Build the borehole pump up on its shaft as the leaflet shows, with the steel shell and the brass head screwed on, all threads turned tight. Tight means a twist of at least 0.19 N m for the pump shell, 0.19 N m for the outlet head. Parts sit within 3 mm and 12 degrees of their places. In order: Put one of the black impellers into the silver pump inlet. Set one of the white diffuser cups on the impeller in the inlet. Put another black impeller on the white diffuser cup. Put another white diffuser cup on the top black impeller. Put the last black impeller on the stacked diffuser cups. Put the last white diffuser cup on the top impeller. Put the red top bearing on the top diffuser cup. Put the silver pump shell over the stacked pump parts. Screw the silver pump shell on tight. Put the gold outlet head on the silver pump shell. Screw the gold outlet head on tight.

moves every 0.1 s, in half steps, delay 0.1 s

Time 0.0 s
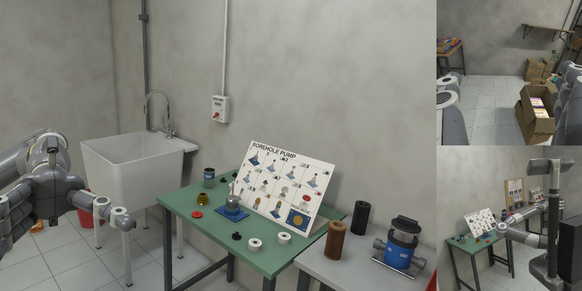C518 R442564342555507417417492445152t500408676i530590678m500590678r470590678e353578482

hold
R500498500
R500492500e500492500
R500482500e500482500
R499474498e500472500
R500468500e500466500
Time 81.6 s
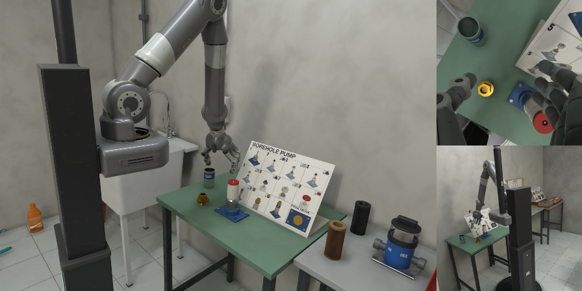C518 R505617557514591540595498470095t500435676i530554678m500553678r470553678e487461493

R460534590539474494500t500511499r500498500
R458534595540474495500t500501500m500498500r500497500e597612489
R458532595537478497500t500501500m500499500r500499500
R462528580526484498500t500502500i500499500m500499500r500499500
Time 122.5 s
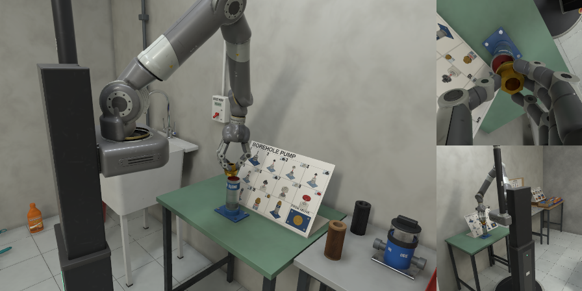C518 R517608530493600500401493491031t500476675i530514676m500531679r470515676e500465468

R509508496499492498500
R500500500
hold
hold
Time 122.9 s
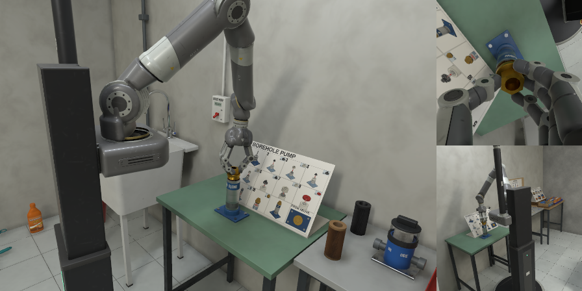C518 R519611529493600499401493484031t500476675i530514676m500531679r470515676e502467468

hold
hold
R504498503498500505500
R506500504496500509500
R505504502496500506500
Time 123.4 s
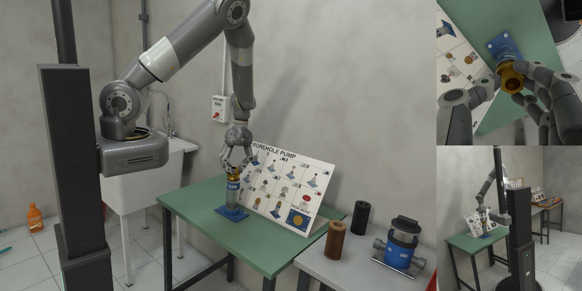C518 R519611529492600499402492485031t500476675i530514676m500531679r470515676e503468468

R500506500
R497506499t500510497
R500506500
R502506499
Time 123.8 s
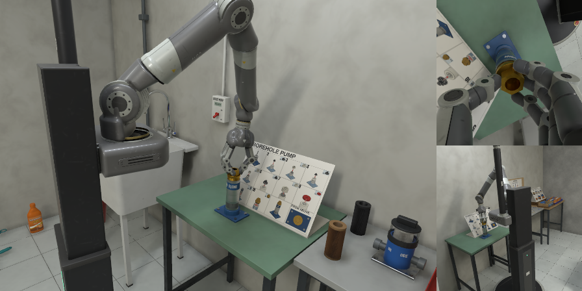C518 R519612529489599497402489485031t500476675i530514676m500531679r470515676e505470468

R500506500
Ri500501500
Rt500509497
hold
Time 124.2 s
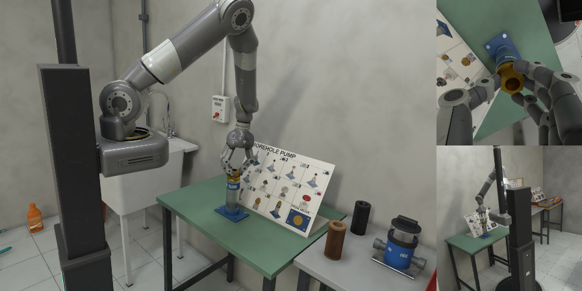C518 R519613529489599497402489485031t500477676i530515676m500531679r470515676e506471469

hold
R501502497500530500500
R500502496500564500500
R499502494500588500500
R497502495498600501500
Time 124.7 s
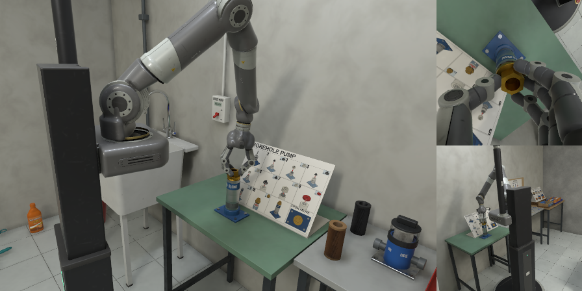C518 R519613529489599500402489517031t500477675i530515676m500531679r470515676e504469469

R497502495498606501500
R496502496500606500500
R494502496500606500500
R495500498500606500500
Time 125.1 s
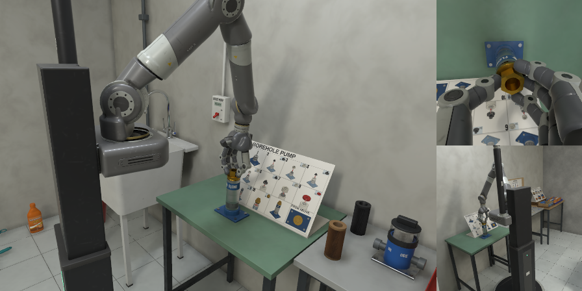C518 R519613528493599508445489583031t500476675i530515676m500530679r470515676e499464472

R493500499500606500500
R494502501500606500500
R494502501500606500500
R493500504499608498500
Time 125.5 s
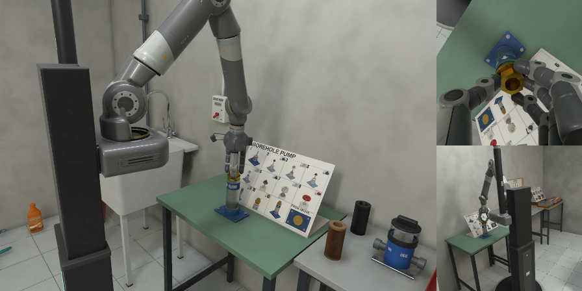C518 R518613528501599511523490597031t500476675i530515676m500530679r470515676e490459481

R494502505497610499500
R496502506500612500500
R496502506500612500500
R497502508499610498500t500510497m500481494
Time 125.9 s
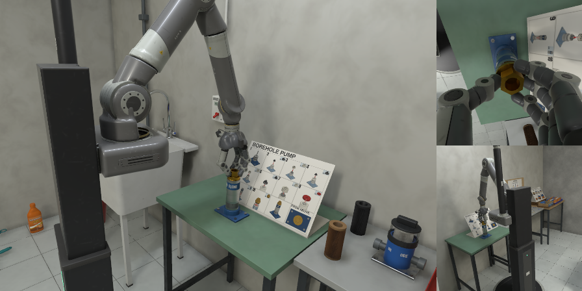C518 R517614528508599506588490545031t500476676i530515676m500530679r470515676e479456495

R499502507497610499500
R502502508498610501500
R504502507500610500500
R504502507499610498500
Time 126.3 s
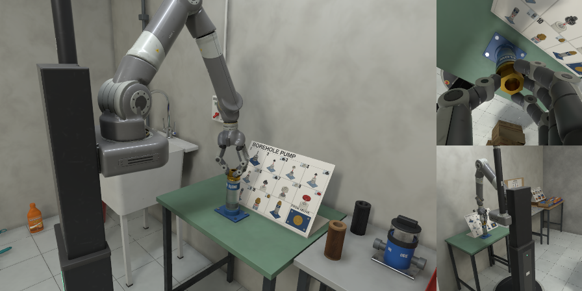C518 R517614529509600497592490463031t500476676i530515676m500530679r470515676e468458509

R505502506497610499500
R504502504497612499500
R506502504499612498500
R507502501499610498500
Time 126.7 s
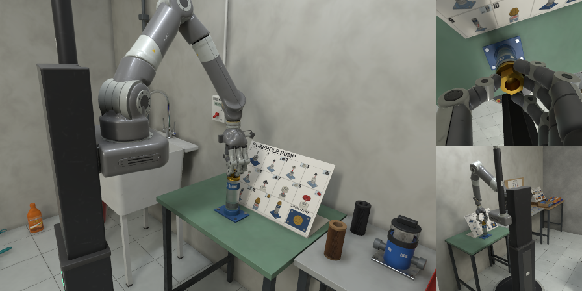C518 R518614530504599490532489406031t500476676i530515676m500530679r470515676e459464521

R507502501498610501500
R506502499498610501500
R505502497498610501500
R504502496498610501500
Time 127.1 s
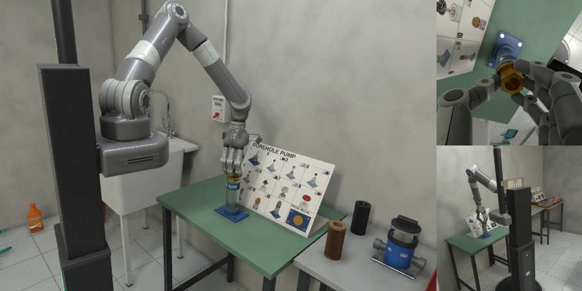C518 R519614530495599490450489414031t500476676i530515676m500530679r470515676e455471530

R504502494498612501500
R504502494499610498500
R501502493499610498500
R499502494498610501500t500509497
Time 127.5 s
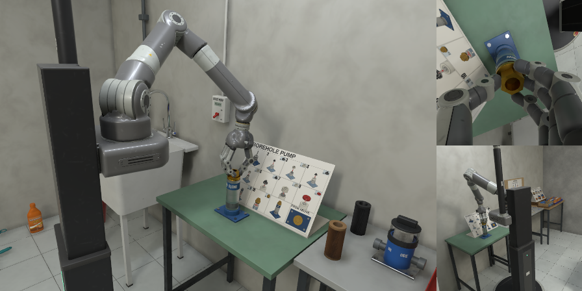C518 R520614529490599497402490482031t500476676i530515676m500530679r470515676e453479537

R499502494499600503500e481538530
R497502495501584502500t500508498m500482495e467560541
R498504496500554500500t500504499m500491498e468558539
R499502498498522501500t500499500m500501500
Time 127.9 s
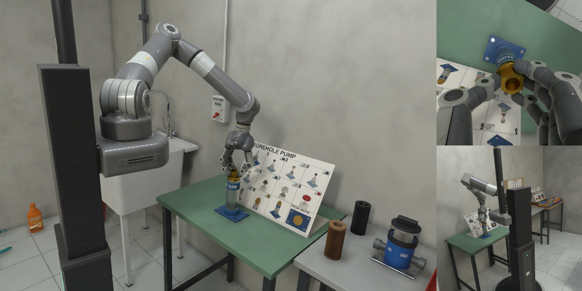C518 R519614528490599504414489550031t500476676i530515676m500530679r470515676e448488544

Rt500498500i500502500m500502500r500502500
Rt500498500i500503500m500503500r500503500
Rt500496500i500505500m500503500r500505500
Rt500490500i500512501m500507499r500513501
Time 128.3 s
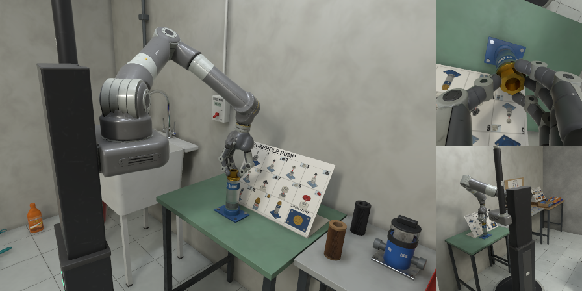C518 R519614528490599504417489555036t500474676i530517676m500533679r470517676e446492546

Rt500482500i500518502m500510499r500519502
Rt500483500i500516502m500506499r500517502
Rt500492500i500511501m500500499
Rr500505500
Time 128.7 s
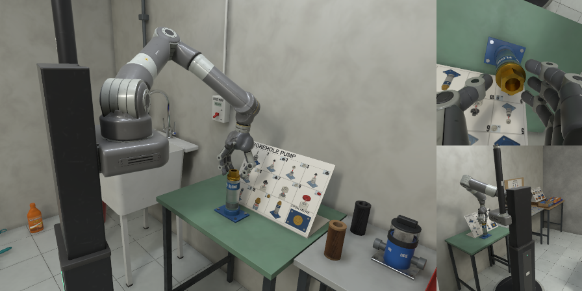C518 R519614528490599504417489555060t500459676i530535678m500541678r470535678e446492546

R500500500500480500500t500501500e493516508
R501500502502450499500e496516506
R501502506502420499500t500501500m500499500
R503500505500400500500
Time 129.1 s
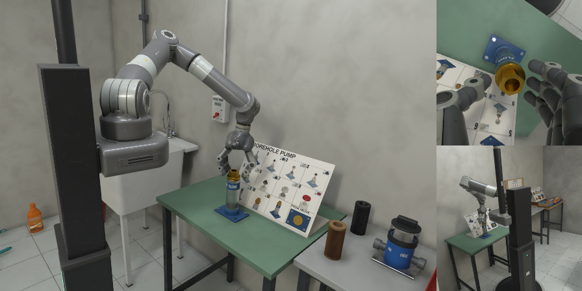C518 R519614529489599502405489531058t500458676i530538678m500539678r470538678e445494547

R503498505500390500500
R498498505500388500500
R496500506500388500500
R496500506500388500500
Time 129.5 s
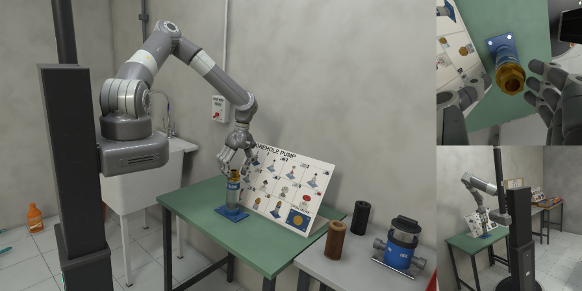C518 R519614530491599493415489449057t500459676i530538678m500539678r470538678e447486543

R496498504500388500500
R495498503500388500500
R494500501500390500500
R493500499500390500500
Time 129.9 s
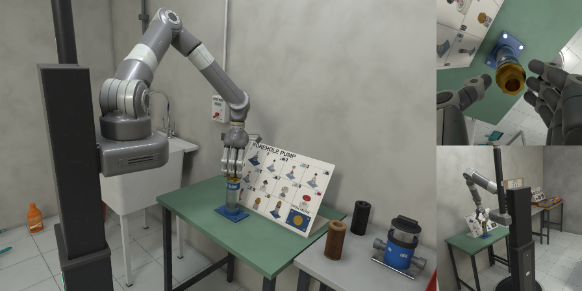C518 R519614530499599489485489402057t500459676i530538678m500539678r470538678e449477537

R493500499501388502500
R495498498501388502500
R496498496502390499500
R495500494502390499500
